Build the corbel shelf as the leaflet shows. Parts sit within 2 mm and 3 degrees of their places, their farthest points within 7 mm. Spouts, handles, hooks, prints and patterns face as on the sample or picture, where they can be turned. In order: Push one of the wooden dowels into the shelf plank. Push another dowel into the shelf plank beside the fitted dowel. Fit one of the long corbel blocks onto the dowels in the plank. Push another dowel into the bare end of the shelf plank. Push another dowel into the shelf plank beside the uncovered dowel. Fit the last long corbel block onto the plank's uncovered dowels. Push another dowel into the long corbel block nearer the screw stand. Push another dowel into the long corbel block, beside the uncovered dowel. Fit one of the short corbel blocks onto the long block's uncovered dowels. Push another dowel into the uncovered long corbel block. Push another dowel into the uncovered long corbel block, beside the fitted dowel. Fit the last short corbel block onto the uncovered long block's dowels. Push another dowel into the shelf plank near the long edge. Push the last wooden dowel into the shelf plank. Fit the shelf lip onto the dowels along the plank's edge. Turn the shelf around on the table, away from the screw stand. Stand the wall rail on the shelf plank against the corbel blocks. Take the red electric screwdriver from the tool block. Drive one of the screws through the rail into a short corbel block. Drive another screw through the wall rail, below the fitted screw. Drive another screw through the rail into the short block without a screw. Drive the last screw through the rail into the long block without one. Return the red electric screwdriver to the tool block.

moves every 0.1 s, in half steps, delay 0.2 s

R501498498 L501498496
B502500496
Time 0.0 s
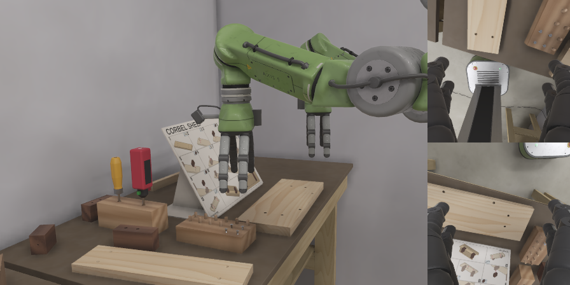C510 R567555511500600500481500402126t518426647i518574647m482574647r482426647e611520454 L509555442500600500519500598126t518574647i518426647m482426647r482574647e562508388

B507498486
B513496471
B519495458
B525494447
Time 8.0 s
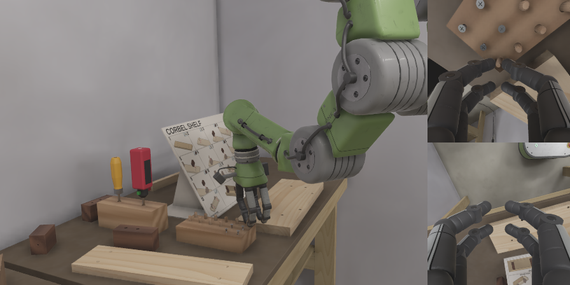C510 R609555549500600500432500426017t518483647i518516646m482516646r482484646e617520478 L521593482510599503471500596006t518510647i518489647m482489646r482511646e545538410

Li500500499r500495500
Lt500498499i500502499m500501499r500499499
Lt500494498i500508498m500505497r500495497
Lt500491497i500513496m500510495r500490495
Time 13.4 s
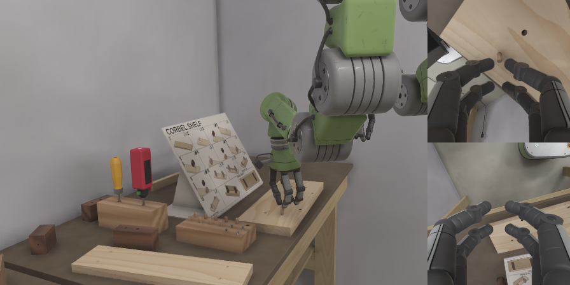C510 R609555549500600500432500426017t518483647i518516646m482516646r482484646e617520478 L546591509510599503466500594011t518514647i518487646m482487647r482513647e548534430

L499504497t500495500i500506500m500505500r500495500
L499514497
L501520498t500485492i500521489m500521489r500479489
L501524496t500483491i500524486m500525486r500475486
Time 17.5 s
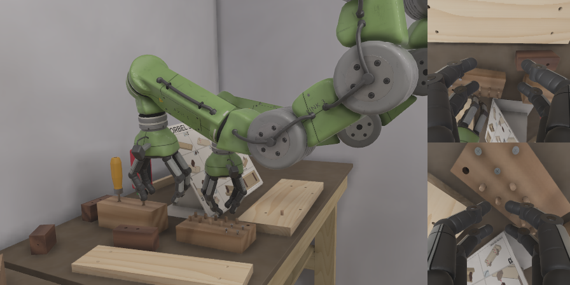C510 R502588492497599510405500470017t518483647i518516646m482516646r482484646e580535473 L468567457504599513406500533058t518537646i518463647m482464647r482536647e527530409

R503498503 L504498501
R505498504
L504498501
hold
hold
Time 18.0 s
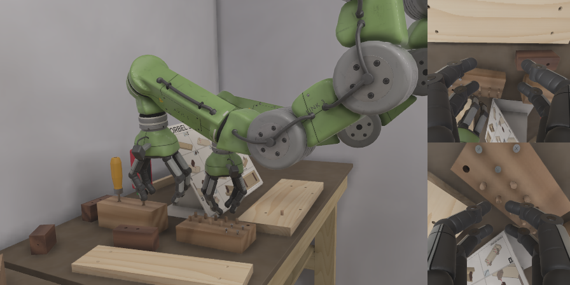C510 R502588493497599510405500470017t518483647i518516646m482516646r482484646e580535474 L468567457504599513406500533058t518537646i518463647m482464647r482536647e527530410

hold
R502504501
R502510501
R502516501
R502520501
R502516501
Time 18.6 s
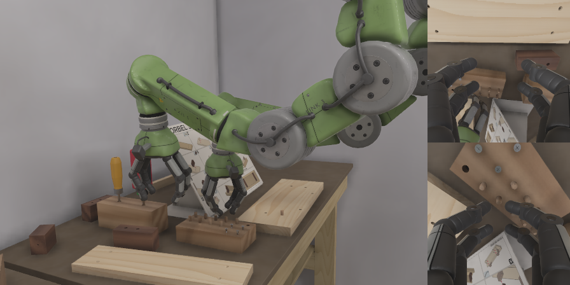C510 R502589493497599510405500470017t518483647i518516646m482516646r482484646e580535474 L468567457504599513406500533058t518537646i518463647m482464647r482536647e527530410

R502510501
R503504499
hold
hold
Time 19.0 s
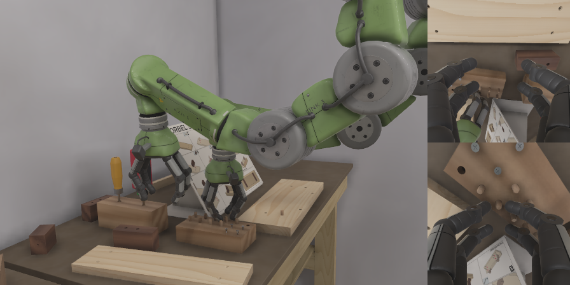C510 R502593493497599510405500470017t518483647i518516646m482516646r482484646e580536474 L468567457504599513406500533058t518537646i518463647m482464647r482536647e527530410

hold
Rt500501500
hold
hold
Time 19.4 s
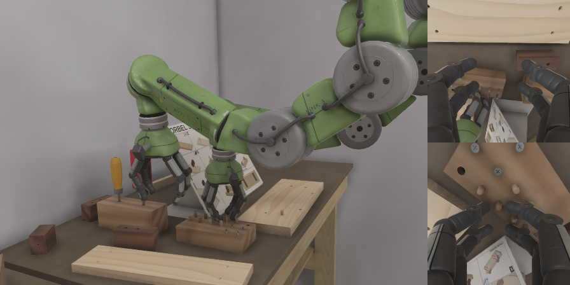C510 R502593493497599510405500470017t518483647i518516646m482516646r482484646e580536474 L468567457504599513406500533058t518537646i518463647m482464647r482536647e527530410

Rt500505500i500496500m500496500r500504500
Rt500505500
Rt500505500i500495500m500496500r500504500
Rt500505500i500495500m500495500r500505500
Rt500505500i500495500
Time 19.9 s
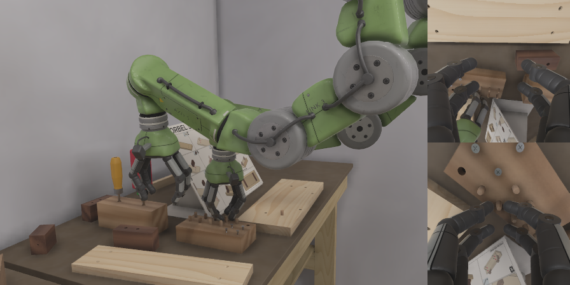C510 R502593493497599510405500470011t518487647i518514646m482514646r482486646e580536474 L468567457504599513406500533058t518537646i518463647m482464647r482536647e527530410

Rt500505500i500495500m500495500r500505500
Rt500500499i500500499m500495500r500505500
Ri500500499m500495500r500505500
Rt500504498i500496498m500499499r500501499
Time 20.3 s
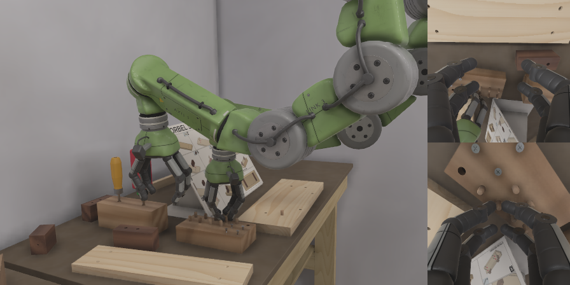C510 R502593493497599510405500470005t518490648i518511647m482509647r482491647e580536474 L468567457504599513406500533058t518537646i518463647m482464647r482536647e527530410

Rt500508498i500491497m500495497r500505497
Rt500511496i500486495m500490494r500510494
Rt500511496i500484494m500488494r500512494
hold
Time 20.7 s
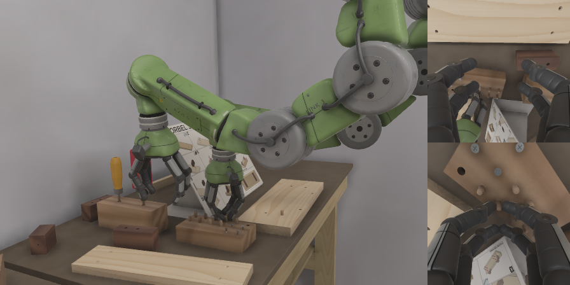C510 R502593493497599510405500470004t518491647i518511646m482507646r482493646e580536474 L468567457504599513406500533058t518537646i518463647m482464647r482536647e527530410

hold
R502498501
R502494501
R502486501
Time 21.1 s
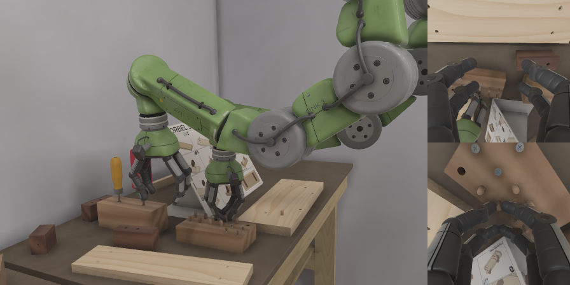C510 R502593493497599510405500470003t518491647i518510647m482506645r482494645e580536474 L468567457504599513406500533058t518537646i518463647m482464647r482536647e527530410

R504472501e497500501 Le503486499
R509462505
R518460513
R533464525
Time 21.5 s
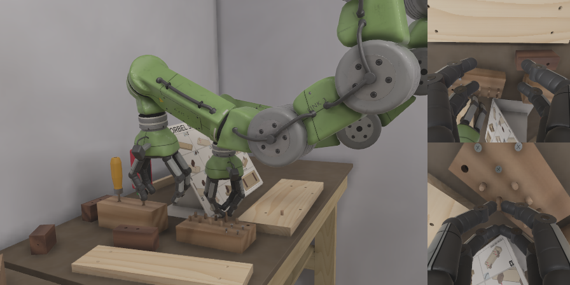C510 R502589493497599510405500470003t518491647i518510647m482506645r482494645e580536474 L468567457505599513406500533058t518537646i518463647m482464647r482536647e528529409

R548472537500498500500
R560482551
R568492558500498500500
R572500559
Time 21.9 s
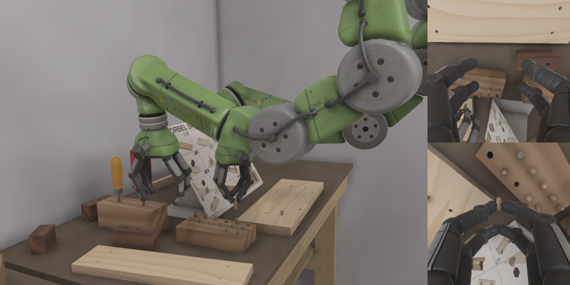C510 R510582500496599510405499469003t518491647i518510647m482506645r482494645e584537475 L468567457504599513406500533058t518537646i518463647m482464647r482536647e528528409

R570506557501498498500
R561512549501496498500
R546524537
R531534525
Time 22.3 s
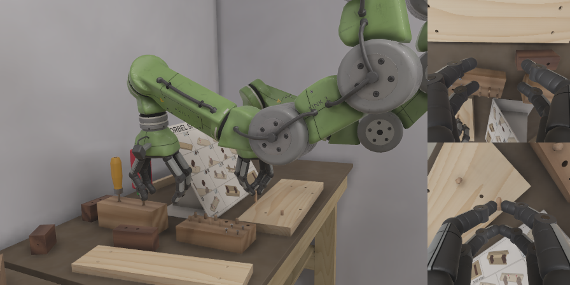C510 R525582512496599510405499468003t518491647i518510647m482506645r482494645e595539477 L468567457504599513406500533058t518537646i518463647m482464647r482536647e528528409

R517536513
R507530505
R503520499
R501510498
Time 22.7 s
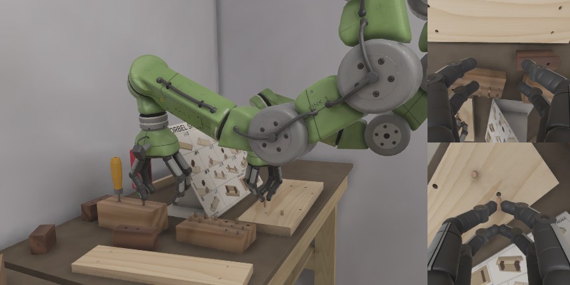C510 R530590517496599509406500467003t518491647i518510647m482506645r482494645e600541476 L468567457504599513406500533058t518537646i518463647m482464647r482536647e528528409

hold
R503498499
hold
hold
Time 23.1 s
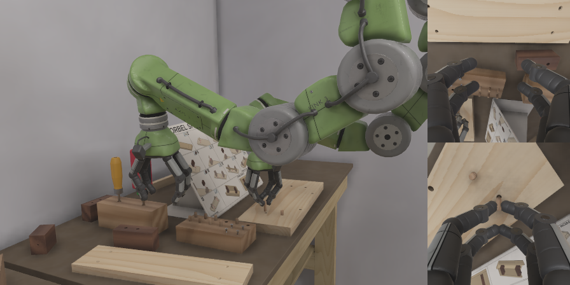C510 R530592517496599510406500467003t518491647i518510647m482506645r482494645e600542476 L468567457504599513406500533058t518537646i518463647m482464647r482536647e528528409

hold
hold
R501500498
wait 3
R502502501
R502504501
R502504501
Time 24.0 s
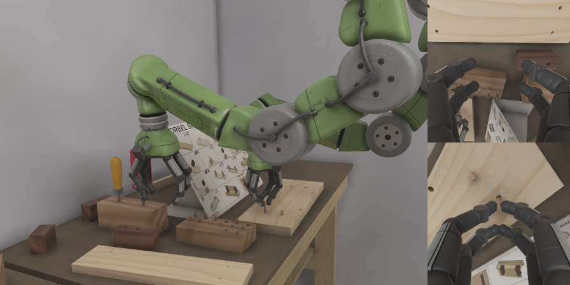C510 R530592517496599510406500467003t518491647i518510647m482506645r482494645e600542476 L468567457504599513406500533058t518537646i518463647m482464647r482536647e528528409

R501504498
R501506498
R503506499
hold
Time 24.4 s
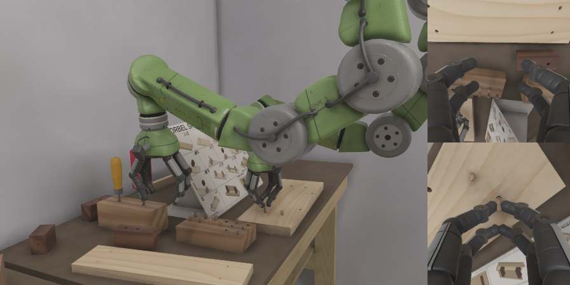C510 R530593517496599510406500467003t518491647i518510647m482506645r482494645e600542476 L468567457504599513406500533058t518537646i518463647m482464647r482536647e528528409

hold
R503504499t500523486i500467479m500472482r500528482
R501508498t500525486i500465478m500469480r500531480
R501508498t500509497i500487495m500489495r500511495
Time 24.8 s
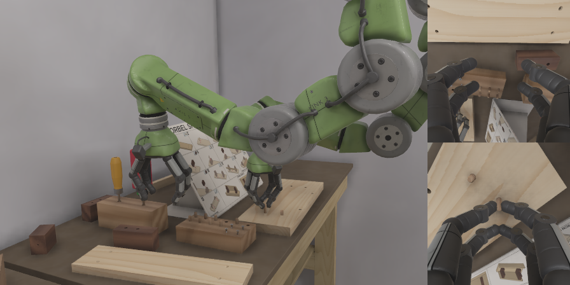C510 R530594517496599510406500467003t518492647i518510647m482506645r482494645e600542476 L468567457504599513406500533058t518537646i518463647m482464647r482536647e528528409

Rt500499501i500501501m500501501r500499501
R500496500t500498500i500502500m500502500r500498500
R500486500t500498500i500503500m500503500r500497500
R500480500t500498499i500503499m500503499r500497499
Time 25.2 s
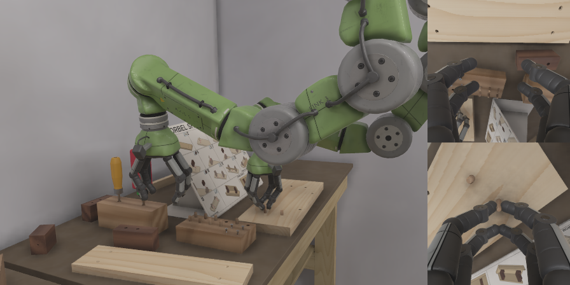C510 R530595517496599510406500467003t518491647i518510647m482506645r482494645e600543476 L469567457504599513406500533058t518537646i518463647m482464647r482536647e528528409

R503480499t500495499i500504500m500504500r500496500
R503488499t500496500i500502500m500505501r500495501
hold
Rm500503501r500497501
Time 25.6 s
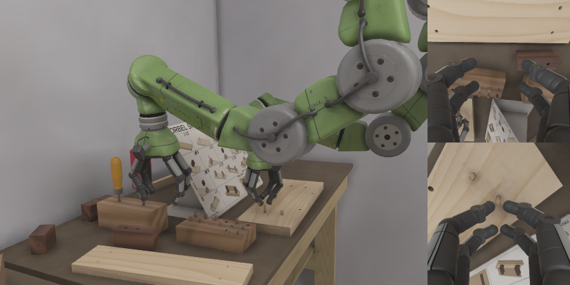C510 R530591517496599510406500467012t518487647i518514647m482510645r482490645e600542476 L468567457504599513406500533058t518537646i518463647m482464647r482536647e528528409

Rt500503500i500497500m500499501r500501501
Rt500506500i500495500m500496501r500504501
Ri500495500
Rt500506500i500495500m500494500r500506500
Rt500506500i500495500m500494500r500506500
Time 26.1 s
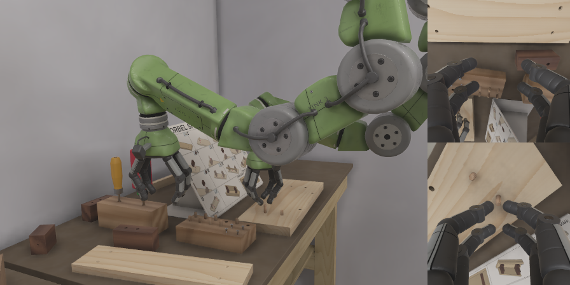C510 R530591517496599510406500467009t518488647i518513647m482512647r482488647e600542476 L468567457504599513406500533058t518537646i518463647m482464647r482536647e528528409

Ri500495500
Rt500507497i500491496m500490496r500510496
R502508501t500521487i500470482m500470481r500530481
R502518501t500515492i500479489m500479488r500521488
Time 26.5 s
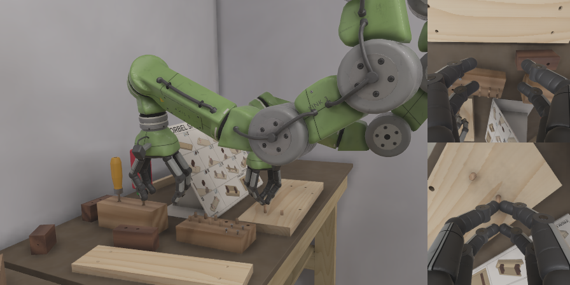C510 R530591517496599510406500467000t518494647i518508647m482507648r482493648e600542476 L468567457504599513406500533058t518537646i518463647m482464647r482536647e528528409

R503522499
R503526499t500511496i500483493m500483492r500517492
R503528499t500506498i500490496m500489496r500511496
R503530499m500490496r500510496
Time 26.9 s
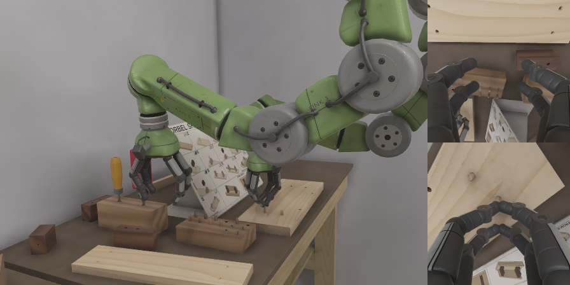C510 R530593517496599510406500467000t518496646i518506646m482505647r482495647e600542476 L469567457504599513406500533058t518537646i518463647m482464647r482536647e528528409

Ri500490496
R503526497
hold
hold
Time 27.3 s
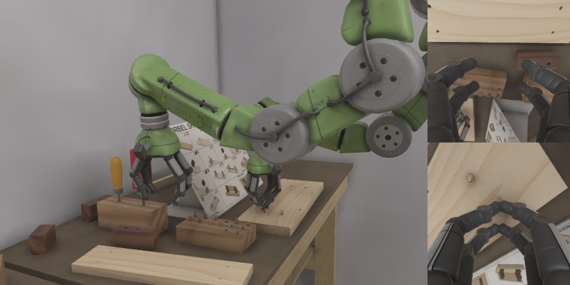C510 R530594517496599510406499467000t518497645i518508647m482506647r482494647e600542477 L469567457504599513406500533058t518537646i518463647m482464647r482536647e528528409

R503504497t500504499i500491496m500491496r500509496 L496502505500506500500
R503482497t500497500i500498498m500499498r500501498 L493504508499516502500
R502466501t500490500i500506499m500508499r500492499 L486506514499530504500
R504458501t500489500i500509500m500510499r500490499 L483506517497542507500
R507454509502498501500m500509500r500491500 L481510521497554507500
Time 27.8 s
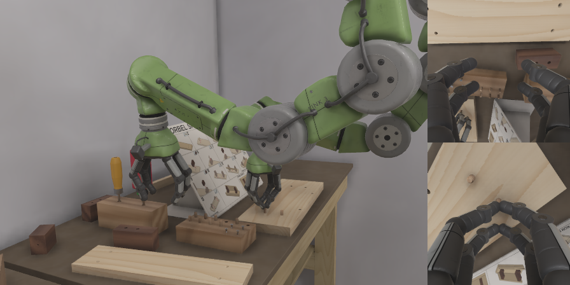C510 R530593517497600509406500467000t518495647i518507647m482506647r482494647e600542476 L468568458505599513408499538058t518537646i518463647m482464647r482536647e527528410

R510450523502496501500 L480512524498562510500
R513450544500492500500 L475514527498564510500
R517456562500488500500i500501500 L474516529497566507500
R519466578502486501500 L474514529497566507500
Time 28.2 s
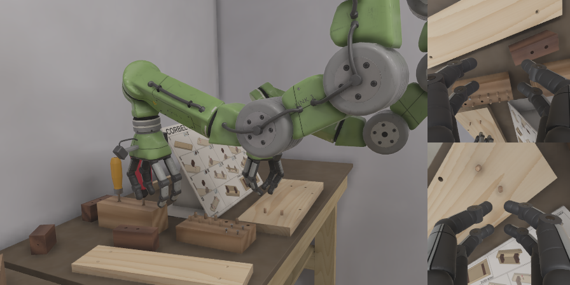C510 R530583519496599510406500465015t518484647i518515647m482515646r482485646e599540477 L463570462504600509429496570058t518537646i518463647m482464647r482536647e523526414

R522470588502484501500 L472514528497566507500
R525472591502484501500 L475514527495566507500
R525474591502484501500 L475514527496564505500
R525472591504484501500 L478522524496560505500
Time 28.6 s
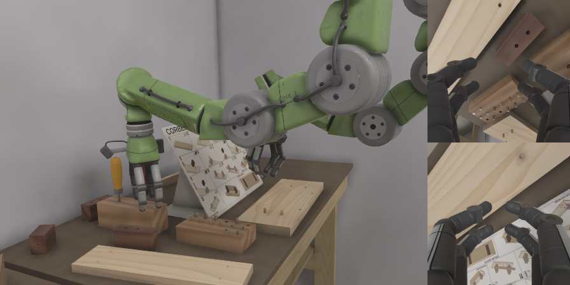C510 R534575536494599510410499456016t518484647i518516647m482516647r482484647e596536484 L457574469502600505472496596058t518537646i518463647m482464647r482536647e517522420

R524472588504484500500 L480528520499552504500
R520476576503486499500 L486534514499538504500
R517480562502488501500 L492534510499526502500
R514486542504492501500 L497530503
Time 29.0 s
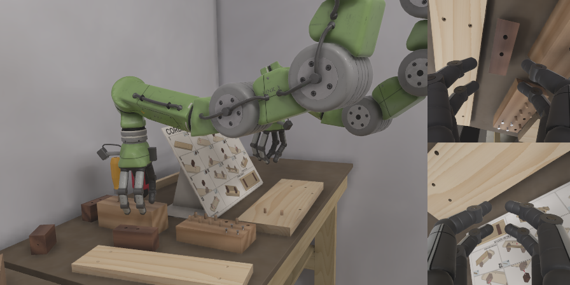C510 R539571553492599510416499446016t518484647i518516647m482516647r482484647e593532495 L452578474501600501512499599058t518537646i518463647m482464647r482536647e511519426

R510490525502496501500 L500520500501504503500
R505494510
L503502497500500500500
hold
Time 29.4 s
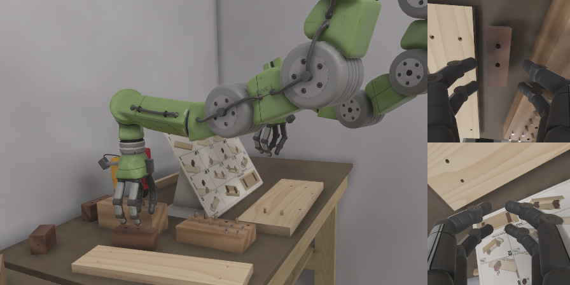C510 R542567566491599511420499439016t518484647i518516647m482516647r482484647e592529501 L450585476500600500529500596058t518537646i518463647m482464647r482536647e510520427

hold
hold
hold
L501496498
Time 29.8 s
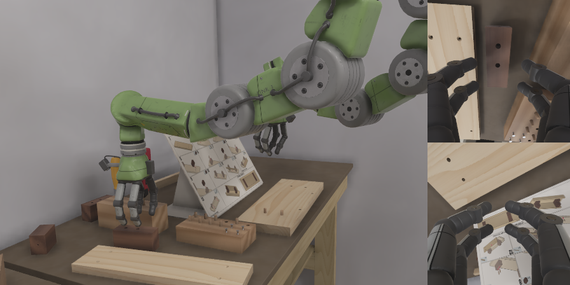C510 R542567567491599511420500439016t518484647i518516647m482516647r482484647e592528501 L450586476500600500529500596058t518537646i518463647m482464647r482536647e510520427

L500496496
hold
hold
hold
L503504499
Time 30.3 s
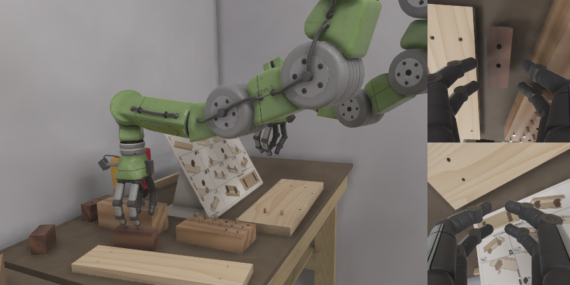C510 R542567567491599511420500440016t518484647i518516647m482516647r482484647e592528501 L450586475500600500529500596058t518537646i518463647m482464647r482536647e510520427

L503508499
L503516499
L503522497
L503528497
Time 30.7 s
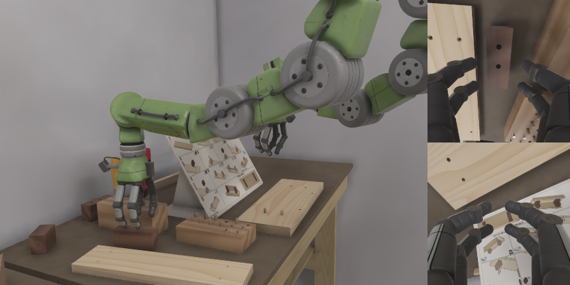C510 R542567567491599511420500440016t518484647i518516647m482516647r482484647e592528501 L450587475500600500529500596058t518537646i518463647m482464647r482536647e510520427

L503532497
L503530497
L503522499
L503514499
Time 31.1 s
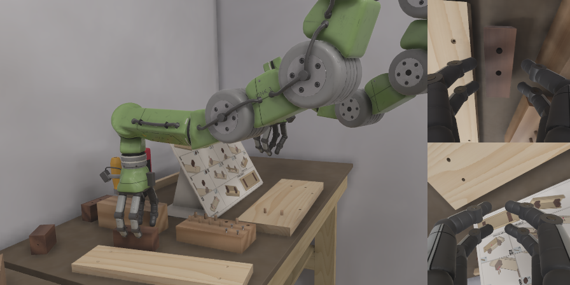C510 R542567567491599511420500440016t518484647i518516647m482516647r482484647e592528501 L450594475500600499529500596058t518537646i518463647m482464647r482536647e510522427

L501510498
hold
hold
hold
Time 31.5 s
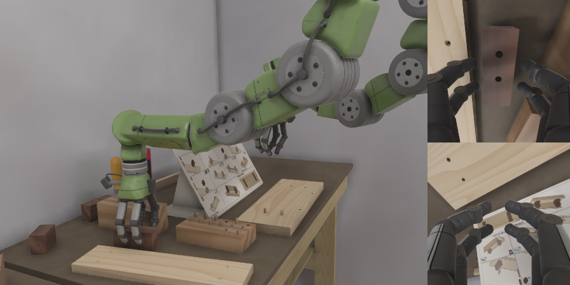C510 R542567567491599511420500440016t518484647i518516647m482516647r482484647e592528501 L450597475500600500529500596058t518537646i518463647m482464647r482536647e510523427

Lt500495500i500505500m500505500r500495500
hold
Lt500495500i500505500m500505500r500495500
Lt500495500i500506500m500505500r500494500
Lt500495500i500506500m500505500r500494500
Lt500495500i500506500m500505500r500494500
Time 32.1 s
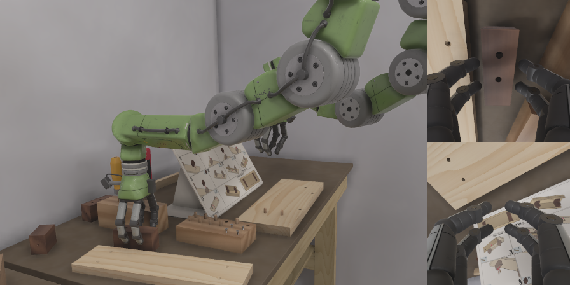C510 R542567567491599511420500440016t518484647i518516647m482516647r482484647e592528501 L450597475500600500529500596050t518533647i518467647m482467647r482533647e510523427

Lt500495500i500506500m500506500r500494500
Lt500495500i500506500m500506500r500494500
Lt500495500i500503500m500506500r500499500
Lt500489496i500517494m500517494r500483494
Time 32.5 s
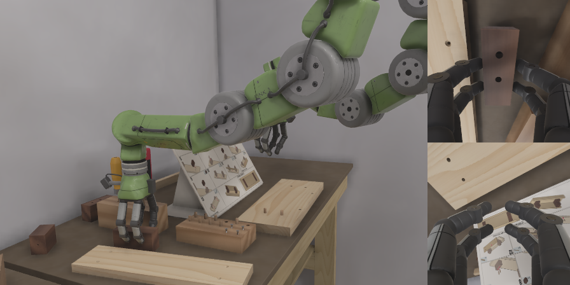C510 R542567567491599511420500440016t518484647i518516647m482516647r482484647e592528501 L450597475500600500529500596038t518527647i518473647m482472647r482526647e510523427

Lt500467483i500547472m500546473r500453472
Lt500451465i500562443m500561444r500438443
L503494499t500449459i500563434m500562435r500437434
L503490499t500450460m500562436r500438435
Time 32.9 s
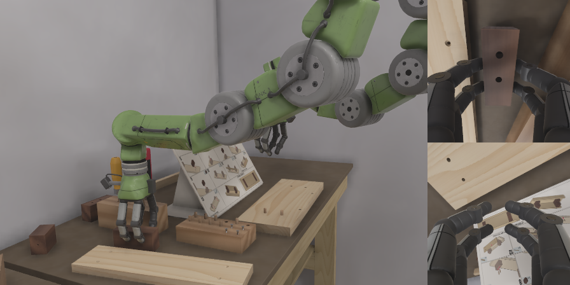C510 R542567567491599511420500440016t518484647i518516647m482516647r482484647e592528501 L450597475500600500529500596032t518524646i518476646m482476646r482524646e510523427

L503484499i500563435r500438437
L503474499t501451462i500563437m500562439r500438439
L520460499504498501500i500563438m500563440r500438440
L551446500508496501500
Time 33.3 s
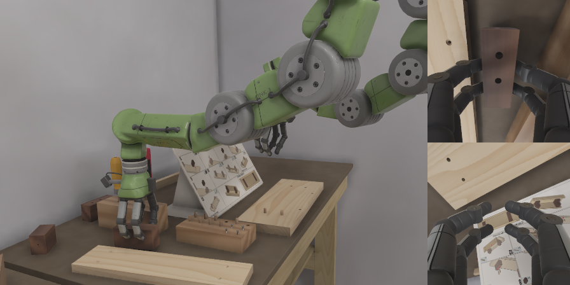C510 R542567567491599511420500440016t518484647i518516647m482516647r482484647e592528501 L450596475500600500529500596030t518522644i518476644m482476644r482522644e510523427

L578444502508498501500
L591448507506502500500
L596458511502506501500t499452465m500563441
L596468517497510501500
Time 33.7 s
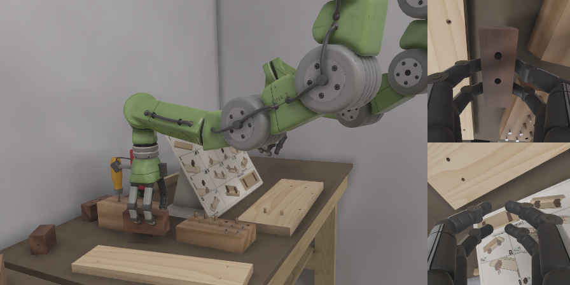C510 R542567567491599511420500440016t518484647i518516647m482516647r482484647e592528501 L459586476499600504527496596030t519522643i518476644m482476644r482522644e519525422

L597474526494510504500
L596478534495508507500
L594482540500502511500
L591488548503496514500
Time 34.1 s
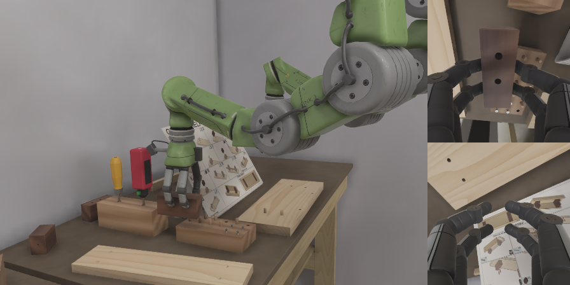C510 R542567567491599511420500440016t518484647i518516647m482516647r482484647e592528501 L480578480496600504533497594030t518522643i518476644m482476644r482522644e531527418

L587496552505492508500
L584506554504492500500
L583514553502494490500
L581520552502500479500
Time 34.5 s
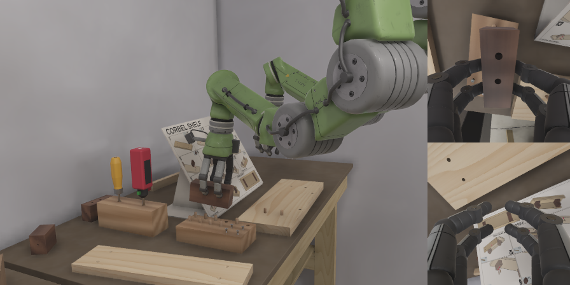C510 R542567567491599511420500440016t518484647i518516647m482516647r482484647e592528501 L500576490488599505531499595030t518522643i518476644m482476644r482522644e540529419

R501498498 L584520549498506476500
L586516544495512479500
L589508540495516490500
L593504537495518502500
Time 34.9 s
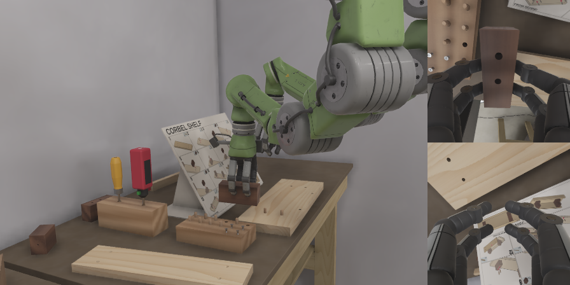C510 R542567567491599511420500440016t518484647i518516647m482516647r482484647e592528501 L518580502499600505530496595030t518522643i518476644m482476644r482522644e541529426

L574508526495516507500
L535516509
L505520498
L497514497
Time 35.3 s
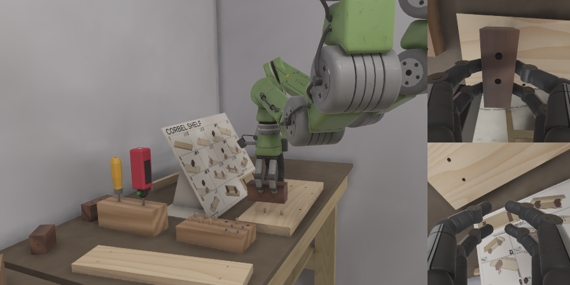C510 R542567567491599511420500440016t518484647i518516647m482516647r482484647e592528501 L536582510500600500542500591030t518522643i518476644m482476644r482522644e546527434

L497506497
L499500497
hold
hold
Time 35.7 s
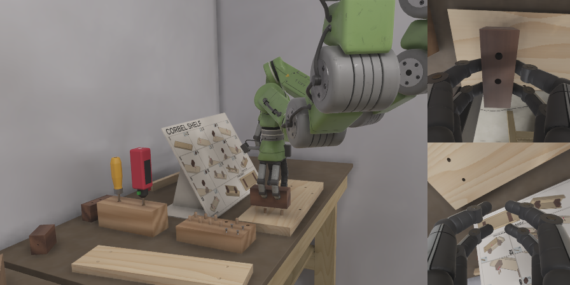C510 R542567567491599511420500440016t518484647i518516647m482516647r482484647e592528501 L537586510501600500542500591030t518522643i518476644m482476644r482522644e546528434

L501504498501502503500
L499510497
L500510496
L500508496
